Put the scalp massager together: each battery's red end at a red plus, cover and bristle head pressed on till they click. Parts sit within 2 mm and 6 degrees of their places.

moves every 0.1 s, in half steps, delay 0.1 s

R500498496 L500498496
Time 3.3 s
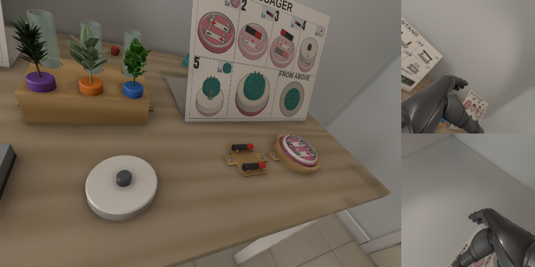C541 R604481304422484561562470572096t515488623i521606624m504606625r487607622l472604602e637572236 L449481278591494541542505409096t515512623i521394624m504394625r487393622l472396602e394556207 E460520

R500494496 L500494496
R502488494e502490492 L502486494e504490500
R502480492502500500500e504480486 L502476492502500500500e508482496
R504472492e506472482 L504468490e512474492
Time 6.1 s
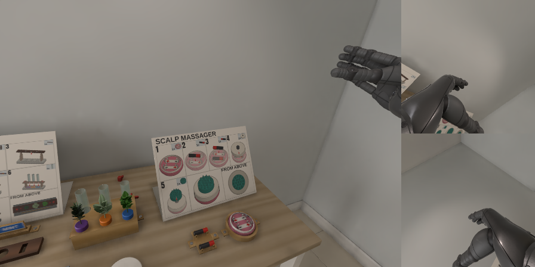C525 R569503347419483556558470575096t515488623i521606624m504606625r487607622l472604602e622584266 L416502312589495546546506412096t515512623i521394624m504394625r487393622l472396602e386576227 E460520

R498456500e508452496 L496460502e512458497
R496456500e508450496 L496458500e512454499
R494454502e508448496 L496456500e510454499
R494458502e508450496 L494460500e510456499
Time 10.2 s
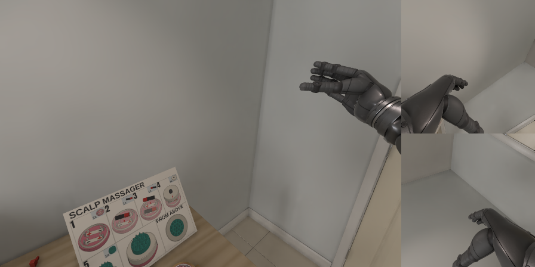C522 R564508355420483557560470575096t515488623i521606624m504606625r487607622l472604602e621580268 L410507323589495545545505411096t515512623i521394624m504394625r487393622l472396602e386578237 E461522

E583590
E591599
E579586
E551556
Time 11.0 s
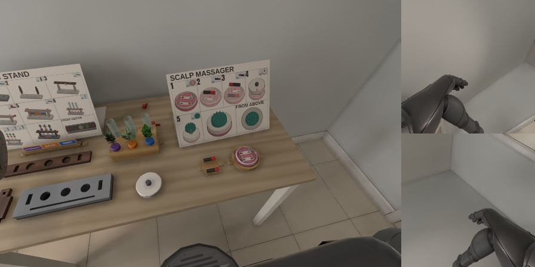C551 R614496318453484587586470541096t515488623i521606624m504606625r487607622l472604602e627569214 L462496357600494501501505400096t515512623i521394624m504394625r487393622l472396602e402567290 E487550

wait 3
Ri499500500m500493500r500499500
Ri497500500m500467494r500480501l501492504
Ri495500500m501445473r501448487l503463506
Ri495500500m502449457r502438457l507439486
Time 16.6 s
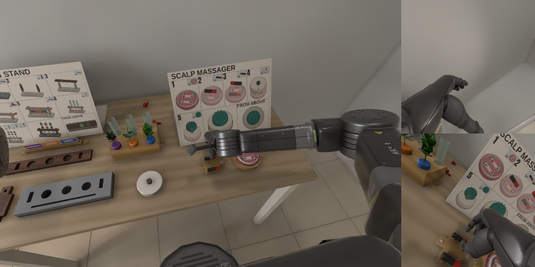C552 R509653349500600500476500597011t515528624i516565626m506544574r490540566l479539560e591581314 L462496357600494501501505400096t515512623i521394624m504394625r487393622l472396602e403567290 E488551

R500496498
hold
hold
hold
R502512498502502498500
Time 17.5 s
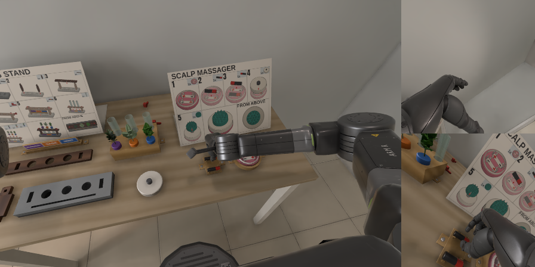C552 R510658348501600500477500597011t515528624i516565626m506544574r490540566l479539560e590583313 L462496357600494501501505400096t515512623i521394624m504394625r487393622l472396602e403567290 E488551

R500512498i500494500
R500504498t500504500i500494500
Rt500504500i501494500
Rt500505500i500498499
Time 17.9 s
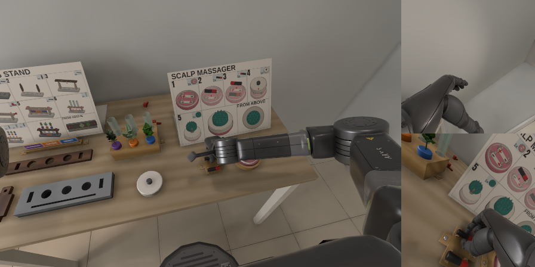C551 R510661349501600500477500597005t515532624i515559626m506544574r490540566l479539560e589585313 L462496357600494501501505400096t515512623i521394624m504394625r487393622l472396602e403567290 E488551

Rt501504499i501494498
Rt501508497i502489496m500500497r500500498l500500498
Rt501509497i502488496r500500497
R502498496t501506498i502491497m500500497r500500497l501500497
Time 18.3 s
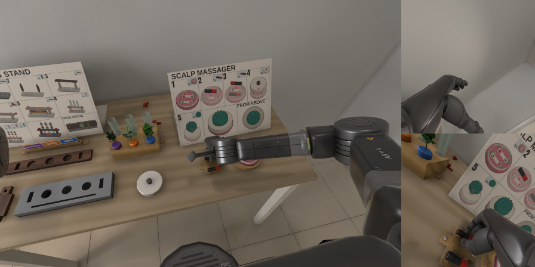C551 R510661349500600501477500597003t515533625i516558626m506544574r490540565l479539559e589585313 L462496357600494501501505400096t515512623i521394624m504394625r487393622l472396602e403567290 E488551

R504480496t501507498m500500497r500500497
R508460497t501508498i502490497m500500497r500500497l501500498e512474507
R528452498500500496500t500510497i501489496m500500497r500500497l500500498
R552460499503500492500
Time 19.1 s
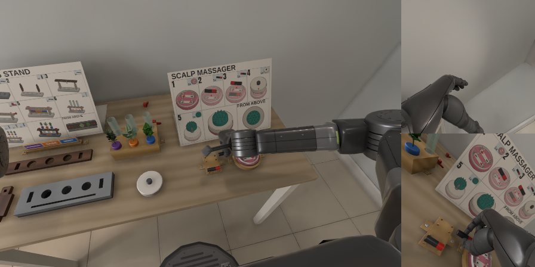C552 R525650348508600502477500597002t514534624i516557626m506544566r490541558l479539554e602576309 L462496357600494501501505400096t515512623i521394624m504394625r487393622l472396602e403567290 E488551

R592502500505500486500e552472465
R586506500503500488500e546478465
R554506498501500492500m500501499r500502499l500501499
R518500499
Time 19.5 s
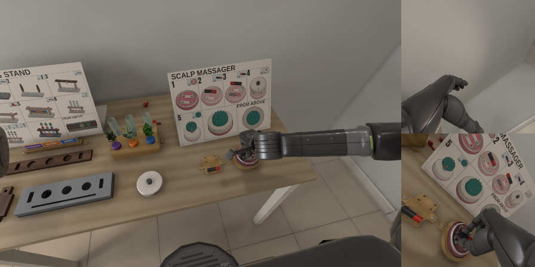C551 R545650347517598504477500597002t514534624i516557626m506544564r490541557l478540552e613571301 L462496357600494501501505400096t515512623i521394624m504394625r487393622l472396602e402567290 E488551

hold
hold
hold
hold
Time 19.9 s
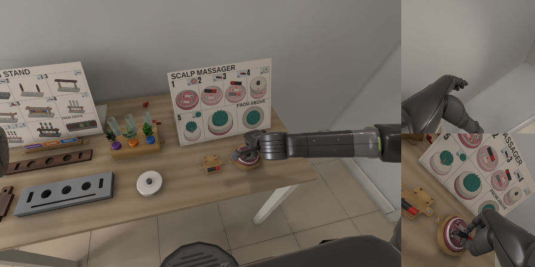C552 R548650347518598504477500597002t514534624i516557626m506545563r490543556l478541551e614570299 L462496357600494501501505400096t515512623i521394624m504394625r487393622l472396602e403567290 E488551

hold
R498498496
hold
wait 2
R498502498502504498500
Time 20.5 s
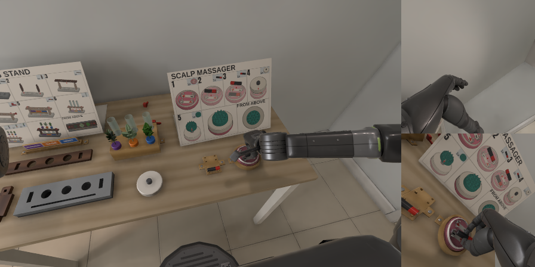C552 R548650347518598504477500597002t514534624i516557626m506545563r490543556l478541551e614570300 L462496357600494501501505400096t515512623i521394624m504394625r487393622l472396602e402567290 E488551

R496508498504506496500
R496512498502506496500
R498514498t503512497
R498510498500500502500
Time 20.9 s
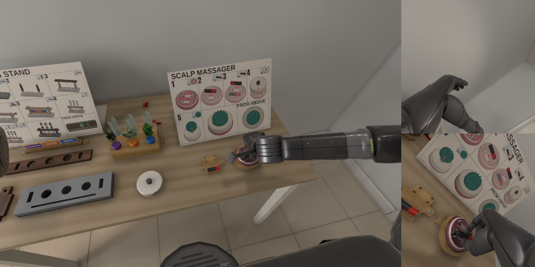C552 R547653347521598505481499598002t515534624i516557626m506545563r490543556l478541551e612572301 L462496357600494501501505400096t515512623i521394624m504394625r487393622l472396602e402567290 E488551

R496506496500500506500
R498504498497500512500
R502502498495500516500
R504502500495500518500
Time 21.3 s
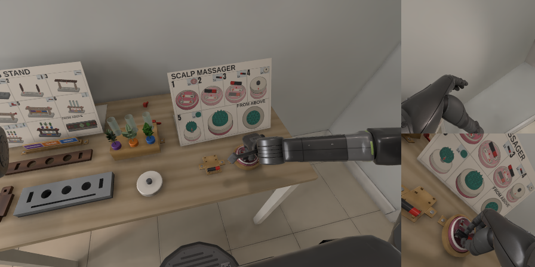C552 R547655347515599504481499598002t516534624i516557626m506545563r490543556l478541551e613573300 L462496357600494501501505400096t515512623i521394624m504394625r487393622l472396602e403567290 E488551

R504502500495500518500t501509497i501491497
R502502498495500514500t500503499i500497499
R502502498497500510500t500499500i500501500
R500500498t500499500
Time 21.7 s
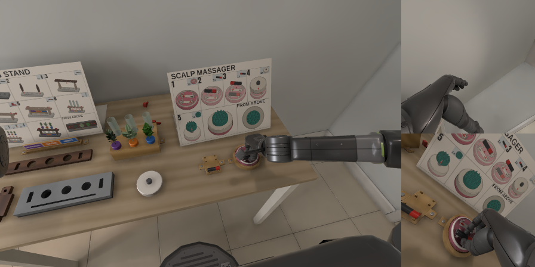C552 R547656347503600500481500598004t515533624i516557626m506545563r490543556l478541551e616571297 L462496357600494501501505400096t515512623i521394624m504394625r487393622l472396602e402567290 E488551

Rt501498500i500502500
Rt501498500i500502500
Rt500496500i499504500
Rt500498500m500500501
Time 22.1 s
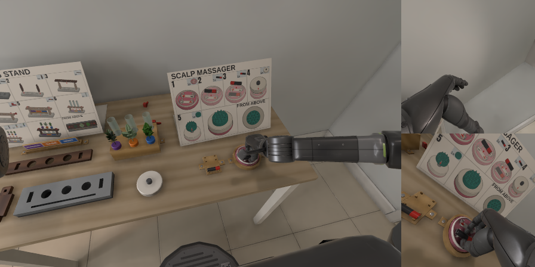C552 R547656347502600500481500598007t516530624i516560626m506545563r490543556l478541551e616571296 L462496357600494501501505400096t515512623i521394624m504394625r487393622l472396602e402567290 E488551

Rt499500500i499503500m500501503r500500503l501498503
Rm500498506r500500504
R496488498500496500500t500498500i500503499m500498505r500500504l500499505
R494466496500488500500t500498500m500500504r500498505l500500503
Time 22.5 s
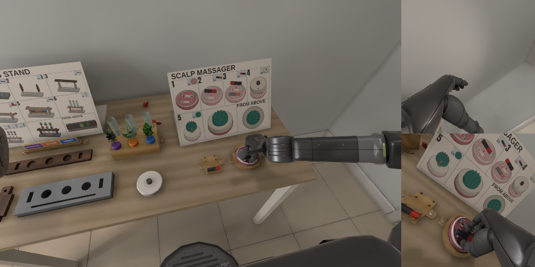C552 R547656347502600500480500598009t515529624i515564626m506544567r490543559l479540554e616571296 L462496357600494501501505400096t515512623i521394624m504394625r487393622l472396602e402567290 E488551

R490460495500474500500m500500505r500499503l501499503
R483474491500452500500m500499504l501499503
R475490488500436500500m500499503r500500502l500500502e504474502
R475494488500432500500m500500502l500500502e497472510
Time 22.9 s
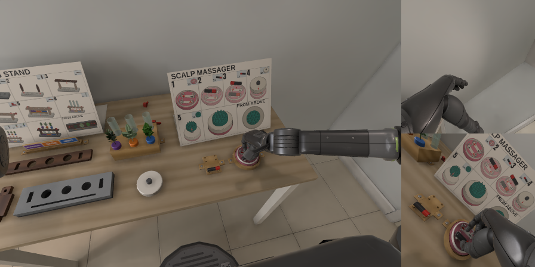C551 R544650346502600501455500589012t515528624i515566625m507543573r490542563l479539558e619567294 L462496357600494501501505400096t515512623i521394624m504394625r487393622l472396602e402567290 E488551

R475494488498432500500e491470517
R475494486498436500500r500499501e484464525
R477494488500442502500r500499501
R481494491500448502500
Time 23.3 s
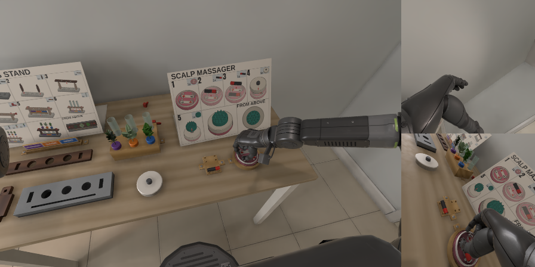C552 R539650344502600501419501559012t515528624i515566625m507543574r490541565l479539559e617561298 L462496357600494501501505400096t515512623i521394624m504394625r487393622l472396602e402567290 E488551

R484496493500452500500r500499501
R484496493500454498500e483500517
R481498491500448500500e492540503
R477498486500440500500e488548505
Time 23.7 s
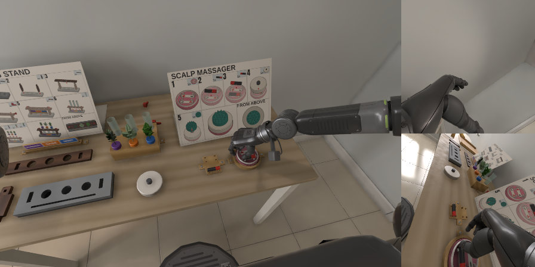C552 R535649343501600501402501521012t515528624i515566625m507543574r490540566l479539559e612558304 L462496357600494501501505400096t515512623i521394624m504394625r487393622l472396602e403567290 E488551

R473496486500434502500e473536518
R471500486500430502500e460532527
R473500488500428500500e452524533
R473500488500430500500e443518536
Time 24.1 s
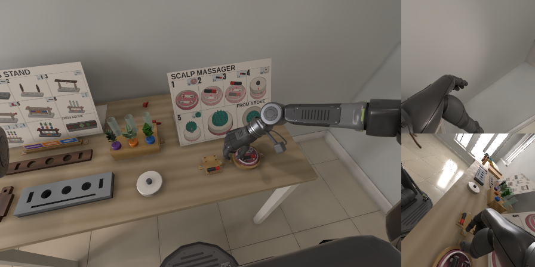C551 R529649341500600501402500478012t515528624i515566625m507543574r490540566l479539559e608564307 L462496357600494501501505400096t515512623i521394624m504394625r487393622l472396602e402567290 E488551

R473502488500430500500e439516536
R475504488500430500500e433516536
R475506488500430498500e428516533
R473506488500430498500e424514531
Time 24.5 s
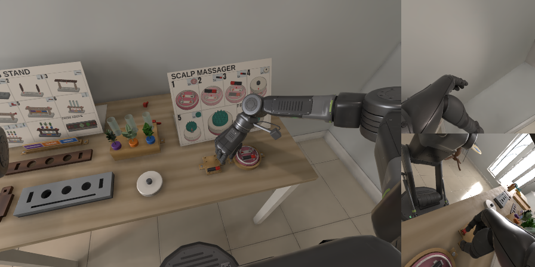C552 R524650339499600501427500432012t515528624i515566625m507543574r490540566l479539559e596568315 L462496357600494501501505400096t515512623i521394624m504394625r487393622l472396602e403567290 E488551

R473506488500430498500e420512529
R475508488500430500500e420510525
R475508488500430500500e418508521
R475508488500430498500e417508516
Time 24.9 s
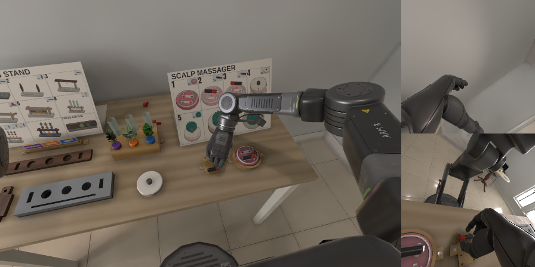C552 R518652337499600500470500405012t515528624i515566625m507543574r490540566l479539559e580570322 L462496357600494501501505400096t515512623i521394624m504394625r487393622l472396602e403567289 E488551

R473506488500430498500e417506512
R475506488500434498500e425504507
R481504491500452500500e448502503
hold
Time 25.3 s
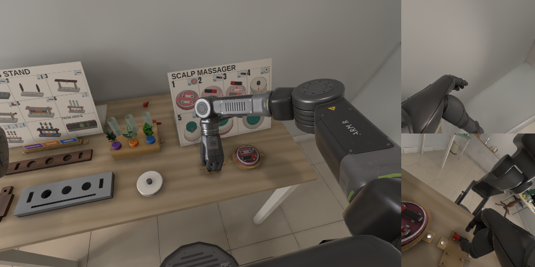C552 R513654335500600500520500402012t515528624i515566625m507543574r490540566l479539559e564571325 L462496357600494501501505400096t515512623i521394624m504394625r487393622l472396602e403567289 E488551

hold
hold
R502498498500500500500
hold
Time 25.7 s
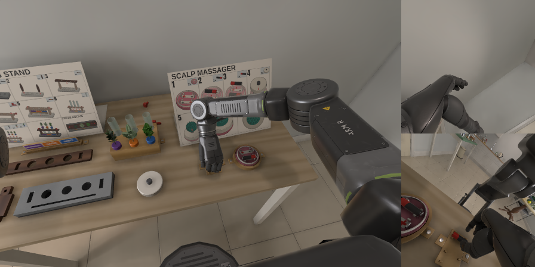C552 R512654335500600500524500403012t515528624i515566625m507543574r490540566l479539559e561571326 L462496357600494501501505400096t515512623i521394624m504394625r487393622l472396602e403567289 E488551

R500502498
R502512500502500500500
R502522500
R502528500
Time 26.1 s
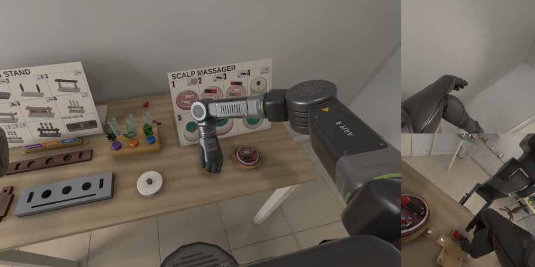C552 R513656336500600500524500403012t515528624i515566625m507543574r490540566l479539559e561572325 L462496357600494501501505400096t515512623i521394624m504394625r487393622l472396602e403567289 E488551

R500528498t500504500i500498500
R500520498t500505500i500497500
R500508498t500505500i500496500
R502504498t500505500i500496500
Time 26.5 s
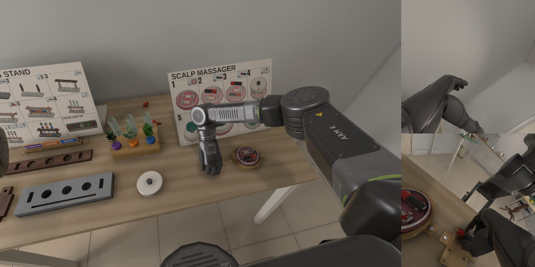C552 R512661336500600500524500403008t515531624i515564625m507543574r490540566l479539559e559576325 L462496357600494501501505400096t515512623i521394624m504394625r487393622l472396602e403567289 E488551

R502504496i500496501
Rt499506500i500496501
Rt500507500i500501500
Rt500508499
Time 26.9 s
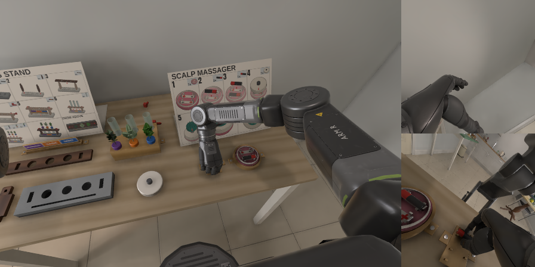C551 R512661336500600501524501403005t515532625i515561627m507543574r490540566l479539559e559576325 L462496357600494501501505400096t515512623i521394624m504394625r487393622l472396602e403567290 E488551

Rt500509499
R504498494498500498500t500507498i501495499
R504476494498504498500t500510497i501490498m500500498r500500499l500501499
R508458499498516498500t501512496i502487497m500500497r500500497l501500497
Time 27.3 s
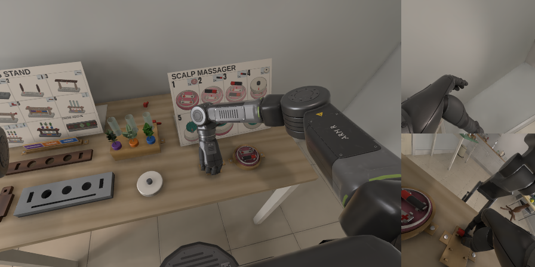C552 R513661336500600501524501403002t515535626i516561626m507544574r490540566l479539559e560575325 L462496357600494501501505400096t515512623i521394624m504394625r487393622l472396602e403567289 E488551

R516460505498540498500t502514495m500500497e540478505
R523476512498560498500t501508497i501493498m500500497r500500497l501501497e552488499
R525484516498570496500t499496501i499503501m499500500r500500499l500500499e559494494
R525486516496570496500t499500501i500499501m500500503r500500503l500500503e561496490
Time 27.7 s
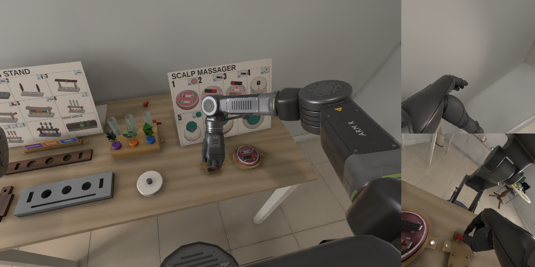C552 R516654338502600499491499400000t516543623i516554625m507544571r490540563l479540556e568572325 L462496356600494501501505400096t515512623i521394624m504394625r487393622l472396602e403567290 E488551

R525488514496570496500i500498501m500500504e563496488
R525488514498570498500i500496500e569494485
R525488514498570498500t501503499i501496499e569492481
R525488514498570498500t501508498i501492497m500500498r500501499l500500499e568488478
